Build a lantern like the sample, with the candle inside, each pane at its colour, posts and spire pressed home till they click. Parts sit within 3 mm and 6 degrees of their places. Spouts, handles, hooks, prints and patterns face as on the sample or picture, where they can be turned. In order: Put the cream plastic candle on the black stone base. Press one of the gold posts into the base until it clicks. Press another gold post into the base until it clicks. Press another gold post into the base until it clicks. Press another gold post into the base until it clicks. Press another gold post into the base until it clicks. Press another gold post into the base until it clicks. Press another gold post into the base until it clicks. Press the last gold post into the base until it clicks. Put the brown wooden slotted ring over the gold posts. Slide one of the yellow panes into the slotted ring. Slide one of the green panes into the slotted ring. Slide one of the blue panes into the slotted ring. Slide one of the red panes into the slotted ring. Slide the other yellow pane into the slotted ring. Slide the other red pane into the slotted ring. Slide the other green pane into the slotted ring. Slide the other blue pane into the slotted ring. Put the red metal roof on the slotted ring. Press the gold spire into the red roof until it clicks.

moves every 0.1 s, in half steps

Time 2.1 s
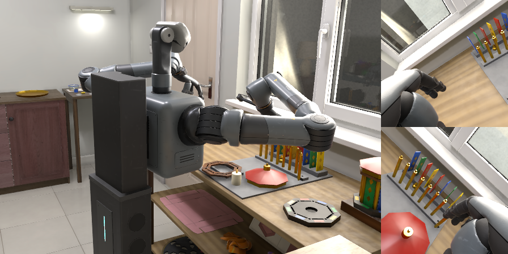C515 R577612618499600500577501564096t517487622i529606624m506607625r482607621e590577517 L500594695500600499423499436096t517513622i529394623m506393625r487460567e396566663

B500500565
R498498502 B500500569
B500500573
B500500578
L498498498 B500500580
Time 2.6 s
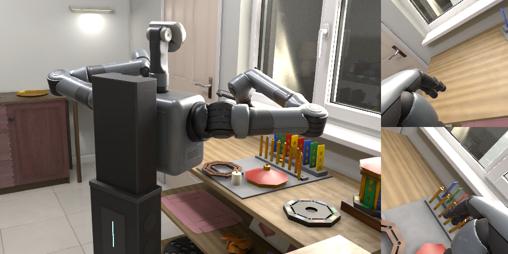C515 R556611646499600499557501582096t517487622i529606624m506607625r482607621e596577551 L461594699500600499443499418096t517513622i529394623m506393625r487460567e371566641

B500500582
B500500584
L500500500 B500500585
B500500585
B500500585
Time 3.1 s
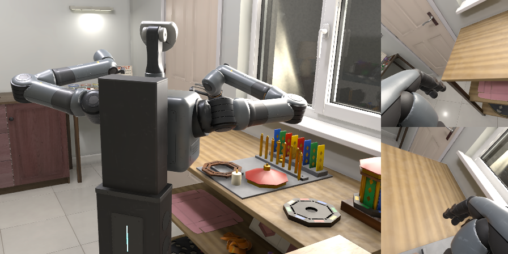C515 R524611669500600499528501596096t517487622i529606624m506607625r482607621e592577592 L417594690500600499472499404096t517513622i529394623m506393625r487460567e350566607

B500500585
B500500585
B500500583
B500500580
B500500578
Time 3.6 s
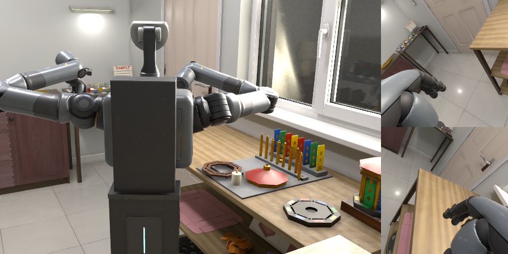C515 R487611681500600499498501600096t517487622i529606624m506607625r482607621e575577629 L379594668501600499502499400096t517513622i529394623m506393625r487460567e340566568

B500500575
B500500571
B500500566
R502500500 B500500562
B500500558
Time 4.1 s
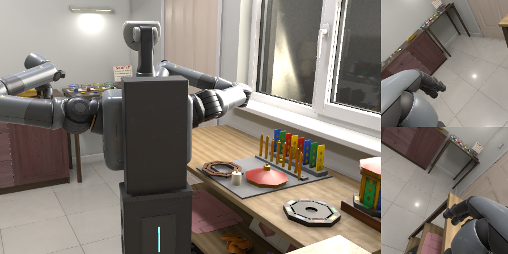C515 R455611682500600499472501596096t517487622i529606624m506607625r482607621e553577654 L353594642501600499528499404096t517513622i529394623m506393625r487460567e342566535

B500500553
B500500547
B500500540
R502500500 L502500502 B500500534
B500500528
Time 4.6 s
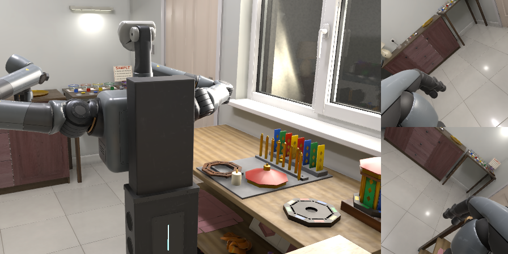C515 R435611679500600499457501590096t517487622i529606624m506607625r482607621e535577668 L341594623501600500543499410096t517513622i529394623m506393625r487460567e347566514

B500500522
R502500502 B500500515
L500500502 B500500508
B502500503
L502498502 B512500500
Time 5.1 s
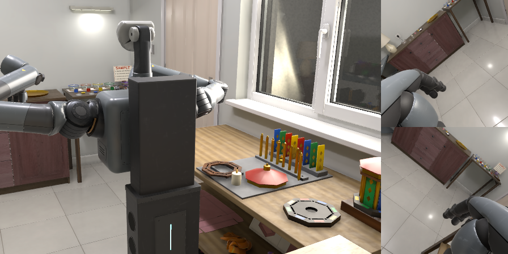C515 R430611678500600500454500589096t517487622i529606624m506607625r482607621e529577671 L339594619501600500546499411096t517513622i529394623m506393625r487460567e349565508

B527500499
R497504507 B541500499
B551500499
B556500500
B556500500
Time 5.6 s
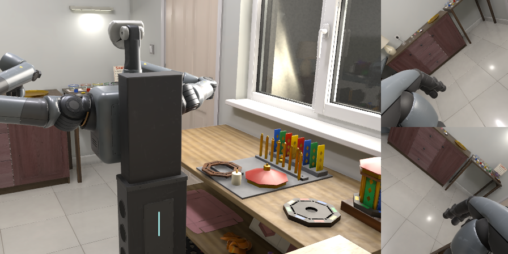C515 R419612701500600499454501589096t517487622i529606624m506607625r482607621e519577691 L327594642501600499546499411096t517513622i529394623m506393625r487460567e339565528

B551500500
B541500500
B527500500
B512500500
B502500498
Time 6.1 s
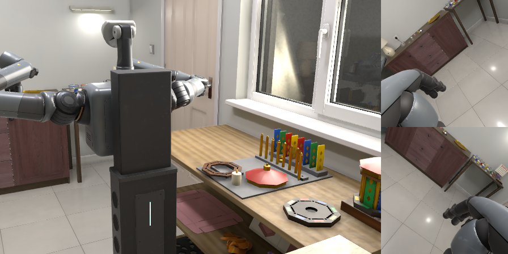C515 R411612715501600499454501589096t517487622i529606623m506607625r482607621e511577708 L319595656501600499546499411096t517513622i529394623m506393625r487460567e330565545

B499500494
B499500488
B500500482
B501500478
B501500474
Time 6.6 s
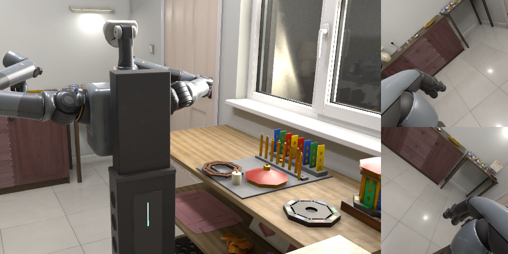C515 R418612717500600499459501591096t517487622i529606623m506607625r482607621e516577704 L324594663501600499541499409096t517513622i529394623m506393625r487460567e328565550

L502500500 B500500469
R504498497 B499500465
B500500461
B500500457
R500502502 L500500502 B500500452
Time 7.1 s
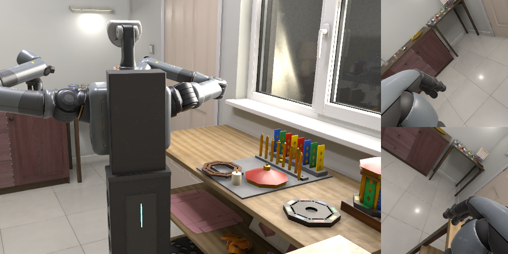C515 R437611719500600499473501596096t517487622i529606623m506607625r482607621e531577694 L335594680501600499527499404096t517513622i529394623m506393625r487460567e323565567

B500500448
B500500444
L502498500 B500500441
B500500437
B500500434
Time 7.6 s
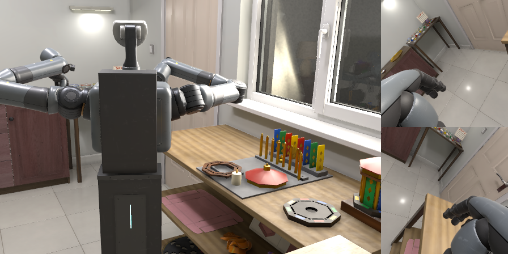C515 R465611718500600499494501600096t517487622i529606623m506607625r482607621e550577674 L357594703501600499506499400096t517513622i529394623m506393625r487460567e321565595

B500500431
L502500500 B500500428
B500500425
R502500500 B500500422
B500500420
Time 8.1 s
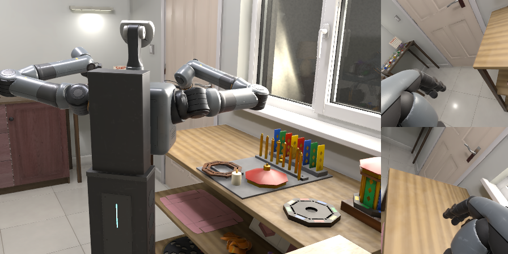C515 R499612709500600499522501597096t517487622i529606623m506607625r482607621e568577643 L391594724500600499478499403096t517513622i529394623m506393625r487460567e326565630

B500500419
B500500417
R500498498 B500500415
B500500413
B500500412
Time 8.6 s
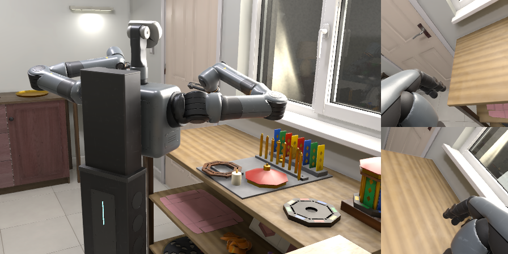C515 R532611687500600499552501586096t517487622i529606623m506607625r482607621e577577603 L434594735500600499448499414096t517513622i529394623m506393625r487460567e343565666

B500500412
B500500412
B500500412
B500500413
B500500413
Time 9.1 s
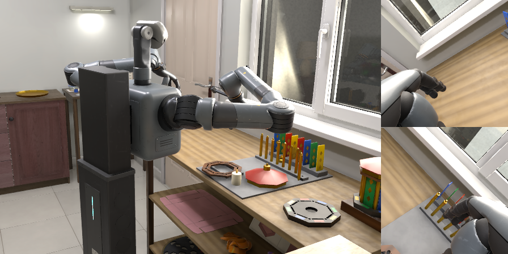C515 R558611655499600500577501564096t517487622i529606623m506607625r482607621e573577560 L481594732500600499423499436096t517513622i529394623m506393625r487460567e372565696

B500500413
B500500414
B500500417
B500500418
B500500420
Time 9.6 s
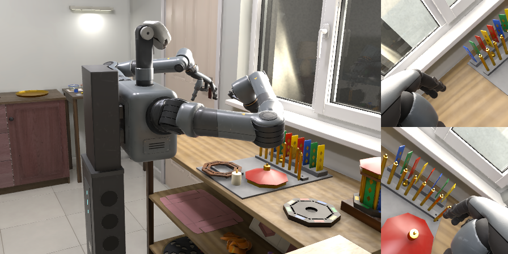C515 R571611617499600500593501537096t517487622i529606623m506607625r482607621e556577523 L522594715499600499407499463096t517513622i529394623m506393625r487460567e408565715

B500500422
B500500424
B500500426
B500500430
B500500433
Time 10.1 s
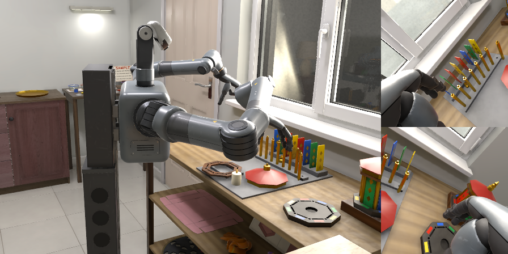C515 R573611582499600500599501510096t517487622i529606623m506607625r482607621e532577495 L553594689499600499401499490096t517513622i529394623m506393625r487460567e443565721

B500500436
B500500440
B500500444
R500500502 B500500448
L498500502 B500500451
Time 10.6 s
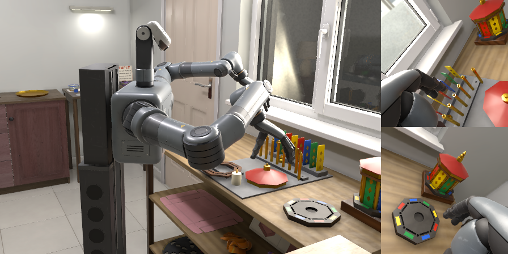C515 R568611556499600500599501488096t517487622i529606623m506607625r482607621e508577479 L571594664499600500401499512096t517513622i529394623m506393625r487460567e472565719

B500500455
B500500460
B500500464
B500500469
B500500473
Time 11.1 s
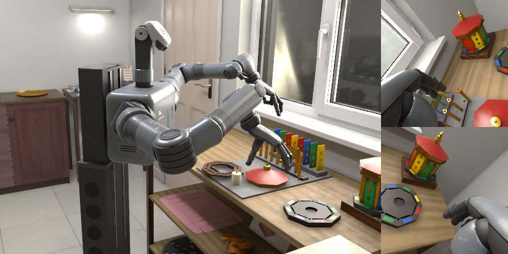C515 R561611539499600500597501475096t517487622i529606623m506607625r482607621e490577471 L579594647499600500403499525096t517513622i529394623m506393625r487460567e490565714

B500500478
B500500483
R500500502 L498500502 B500500488
B500500492
hold
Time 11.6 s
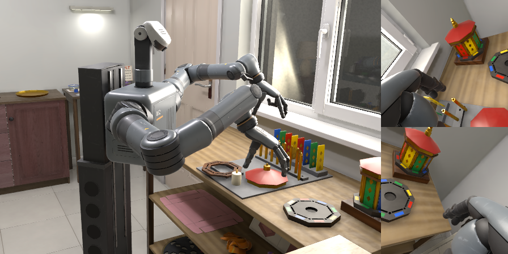C515 R558611534499600500595501470096t517487622i529606623m506607625r482607621e483577469 L582594640499600500405499530096t517513622i529394623m506393625r487460567e497565711

hold
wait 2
L498502500500502500500
L496506503503506504500
L494512503505512505500e506506499
L492516503507520509500e510514501
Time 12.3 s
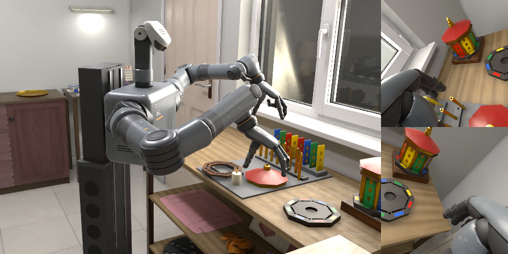C515 R558611534499600500595501470096t517487622i529606623m506607625r482607621e483577469 L581596641497600502406497535096t517513622i529394623m506393625r487460567e497566711

L488522504510528511500e514516498
L484526504510536513500e514518498
L482528499510546515500e518516497
L479530495510554515500e522518497
R500500498 L479530491506560513500e525520494
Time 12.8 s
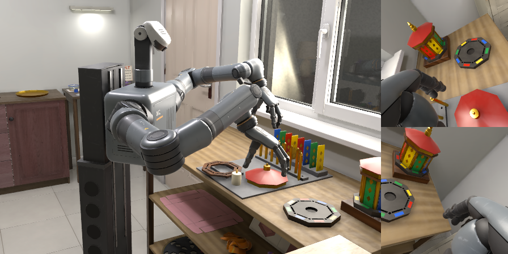C515 R558611534499600500595501470096t517487622i529606623m506607625r482607621e483577469 L576603641488598514427482566096t517513622i529394623m506393625r487460567e502571711

L476528485504566514500e527522494
L475524479502572512500e533520491
L474520475497576508500e535518489
L476516473491576507500e536516487
L476512471489576506500
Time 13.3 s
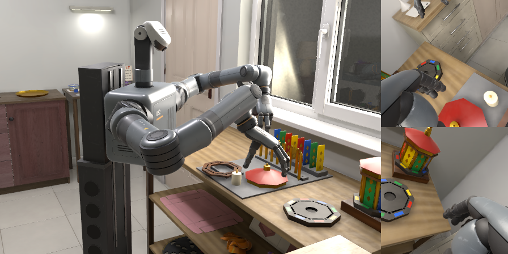C515 R558612534499600500595501470096t517487622i529606623m506607625r482607621e483577469 L569609635491598520487479597096t517513622i529394623m506393625r487460567e510576708

L478506471486574504500
Re500500498 L478502471484570502500e534506485
Re500500498 L482500470482564501500e530500486
L484498474482556501500e528498486
L485496478484546500500e522500487
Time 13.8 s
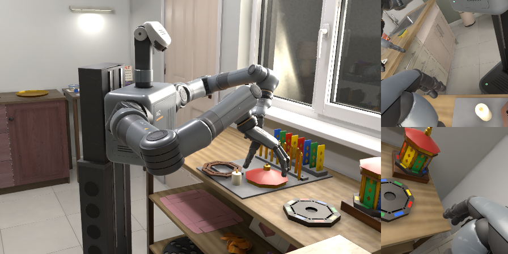C515 R558611533499600500595501470096t517487622i529606623m506607625r482607621e483577469 L564610627499600508548494587096t517513622i529394623m506393625r487460567e519577704

L487498482488536500500e519498489
L492498489490526499500e511502492
L497498492494514499500e510500497
L498500498498506500500e502500498
L498500500
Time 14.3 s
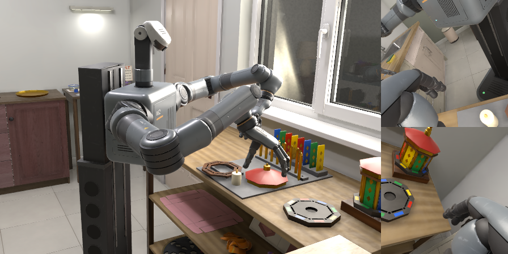C515 R558612534499600500595501470096t517487622i529606623m506607625r482607621e483577469 L562609624500600500566500575096t517513622i529394623m506393625r487460567e522577702

hold
hold
R498500472500508500500 L494514499t500498501i500502501m500502500
R496500444500516500500 L486530500t500493502i499507501m500508500
R492500432500518500500 L476550499t500489502i499511501m500512500
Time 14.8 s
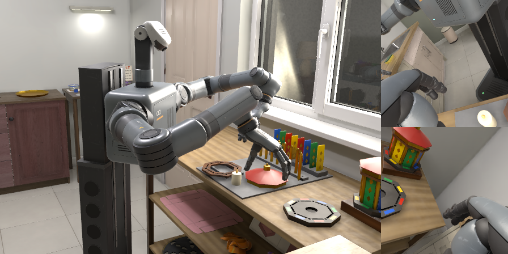C515 R558612526499600500593501463096t517487622i529606623m506607625r482607621e479576467 L560614624500600500566500575093t517509623i528400625m506398625r487460567e521578703

R490498431500518500500 L469566498498500500500t500490501i499512500m500512500
R490498433500518500500 L465576499t500488500i499511500m500512500
R489500435500518500500 L465580499498500502500t500490500i499510500m500511500e475504512
R487500435500520500500 L468580501t500495500i500505500m500505500e481504511
R484500434500520500500 L474574500t500496500i500503500m500503500
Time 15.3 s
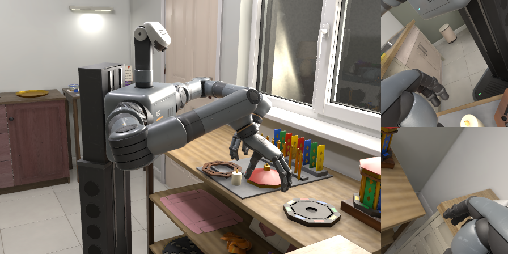C515 R555611508500600501585501447096t517487622i529606623m506607625r482607621e466573464 L551635623498600499566502575063t517494624i527415625m506414625r487460567e515579706

R481500434500518500500 L482558499t500498500
R479500436500518500500 L490540499t500489500i500506500m500506499r500500498
R477498439500518500500 L496520501t500498500i500501500m500501500r500500499
R475500437498518500500 Lt500492500i500504500m500504500r500500499
R471500439498518500500 Lt500504500i500498500m500498501r500500501
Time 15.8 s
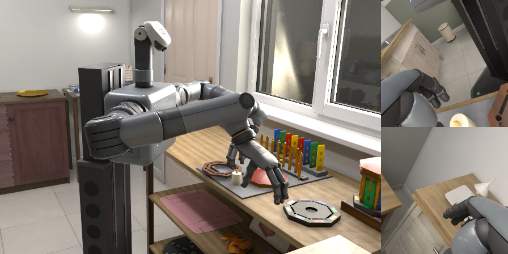C515 R548612490500600500574500433096t517487622i529606623m506607625r482607621e452566463 L549642623499600499566502575051t517486624i527419625m506418624r487460566e513582707

R469500440500518500500 Li500498500m500498500
R467500440500518500500 L500500500
R468498446500518500500
R481498468
R495500491
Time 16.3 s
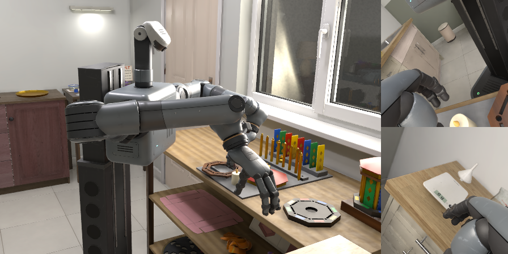C515 R541611478500600501565500424096t517487622i529606623m506607625r482607621e441559465 L549642623499600499566502575059t517491624i527416625m506415624r487460567e513582707

hold
hold
R500500500 L500518500
L500536500498500502500
L500548500
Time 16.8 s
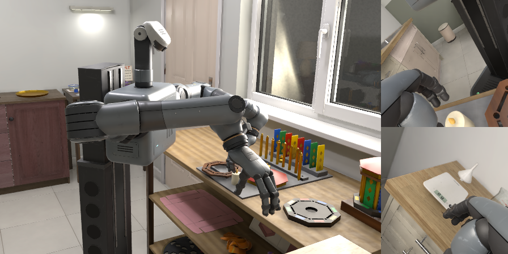C515 R541611478500600501565501424096t517487622i529606623m506607625r482607621e441559465 L549647623498600498566503575059t517491624i527416625m506415624r487460567e514585707

L500550500
L500542500
L498532500t500498500i500503500m500503500
L498518500t500496500i500505500m500505500
L500508500m500505500
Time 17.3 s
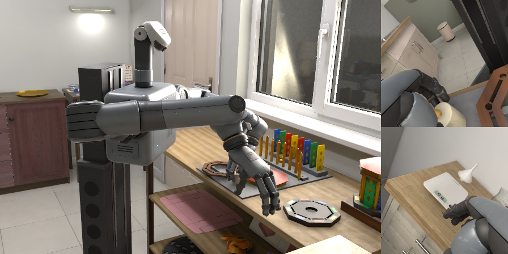C515 R541611478500600501565501424096t517487622i529606623m506607625r482607621e441559465 L549656623497600498566503575053t517489624i527420625m506419624r487460567e514591706

Lt500496500i500505500m500505500
Li500505500m500505500
Lt500496500i500505500m500505500
Lt500496500i500505500m500505500
Lt500496500i499505500m500505500
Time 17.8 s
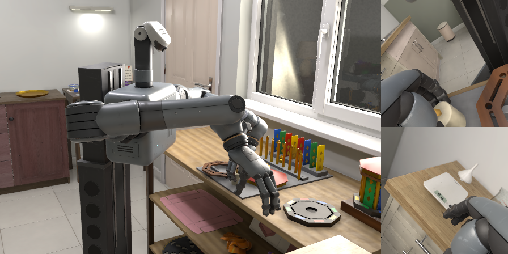C515 R541611478500600501565501424096t517487622i529606623m506607625r482607621e441559465 L549656623498600498566503575040t517483624i526427625m506427624r487460567e514591706

Lt500495500i499505500m500505500
Lt499495500i499505500m500505500
Lt500498500i500503500m500505500
Lt500496499m500501499
Lt501489498i500504499m500503499r500500498
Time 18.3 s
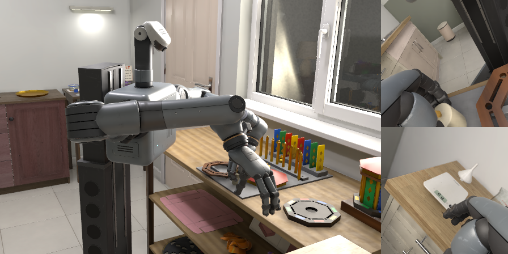C515 R541611478500600501565501424096t517487622i529606623m506607625r482607621e441559465 L549656623498600498566503575034t517481624i526431625m506431625r487460567e514591706

Lt501483496i499507498m500505498r500500497
Lt501483497i499508498m500507498r500500497
L500498500t502483497i499510498m500508498r500500497
L500486500r500500497
L500476500m500508497r500500497
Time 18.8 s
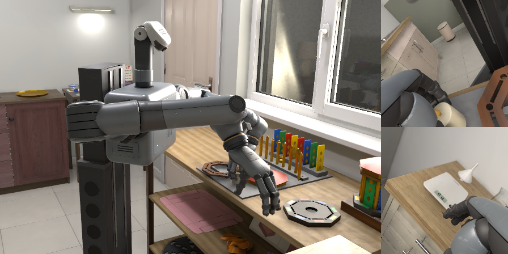C515 R541611478500600501565501424096t517487622i529606623m506607625r482607621e441559465 L549654623498600498566503575032t517479624i526431625m506431625r487460562e514590706

L498472500r500500497
L498472500
L500482500r500499497
hold
hold
Lm500507498r500499499
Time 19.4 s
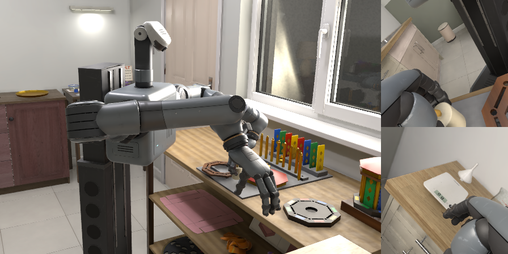C515 R541611478500600501565501424096t517487622i529606623m506607625r482607621e441559465 L549650623498600498566503575032t517480624i525431625m506431624r487459558e513587706

L500496500
L505484495500498500500
L514474486500496500500
L534476467500490500500
L551482448500484500500
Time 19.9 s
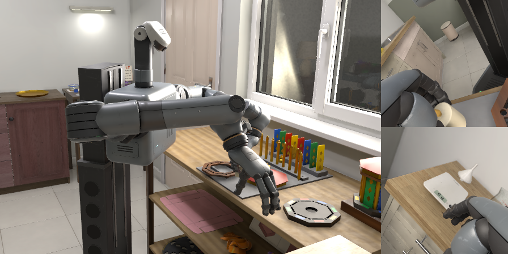C515 R541611478500600501565500424096t517487622i529606623m506607625r482607621e441559465 L553646620498600498563503578032t517480624i525431625m506431624r487458557e516589705

L564490436500480502500e557542458
L571496431500480500500
L572500427498478500500
L570500427498478500500
L573498429500478498500
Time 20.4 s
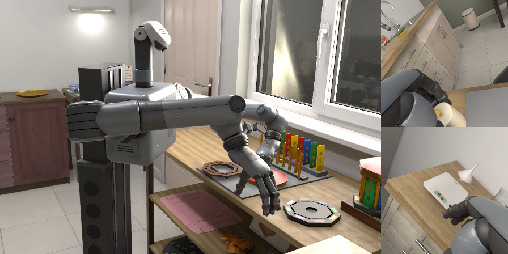C515 R541611478500600501565500424096t517487622i529606623m506607625r482607621e441559465 L571645601496600498547504588032t517480624i525431625m506431624r487458557e532601690

L572498427500478498500
L572500427500478498500
L575500429500478498500
L575500429498478498500
L573500429498478498500
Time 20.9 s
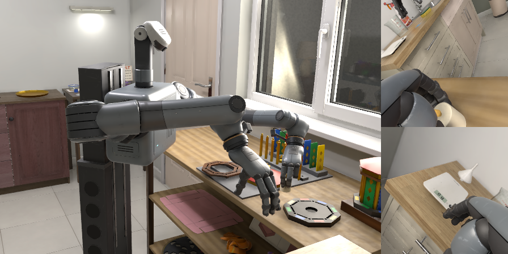C515 R541611478500600501565500424096t517487622i529606623m506607625r482607621e441559465 L591645581497600498529503596032t517480624i525431625m506431624r487458557e545605671

L573500429500478498500
L569502432500480500500
L559510443498482498500
L545518459498486498500e515492451
L527524478500490498500
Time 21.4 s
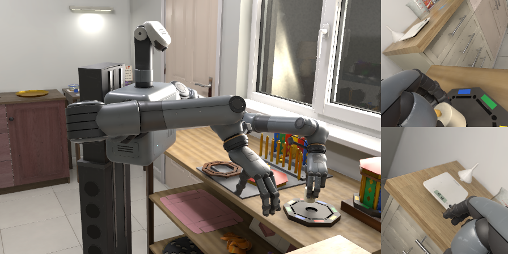C515 R542612478500600501565501424096t517487622i529606623m506607625r482607621e441559465 L607647564496600497512503599032t517480624i525431625m506431624r487458557e552603652

L511528492
L502520500
L501508504
L500500502
hold
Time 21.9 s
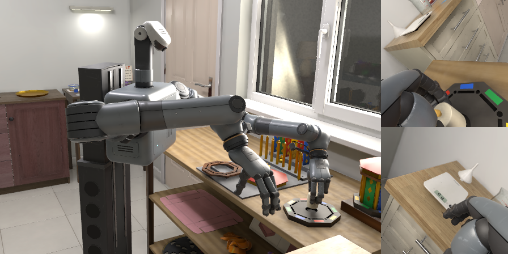C515 R541611478500600501565501424096t517487622i529606623m506607625r482607621e441559465 L609651563497600497510503599032t517480624i525431625m506431624r487458557e552604650

hold
hold
L498508498
L496518499500500498500
L496526501
L498524500
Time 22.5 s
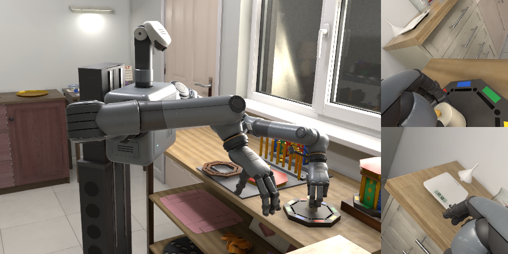C515 R541611478500600501565501424096t517487622i529606623m506607625r482607621e441559465 L608655563498600497510503599032t517480624i525431625m506431624r487458557e551606650

L500516500
hold
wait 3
L500500500t502487497i499507498m500506498r500499500
L500502500t500496499i500502499m500502499r500499500
Lt500501500i500499500m500499500r500501500
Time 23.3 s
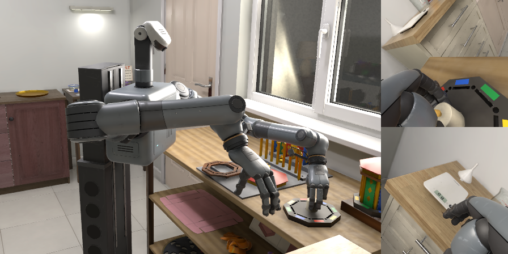C515 R541611478500600501565501424096t517487622i529606623m506607625r482607621e441559465 L608657563498600497510503599033t517480624i526431625m506431624r486457557e551607650

Lt500501500i500499500m500498500r500501500
Lt500501500i500498500m500498500
Lt500502500i500498500m500498500
Lt500505500i501493500m500494500r500500502
Lt500508500i501489500m500490500r500501505
Lt500505500i501491500r500502506
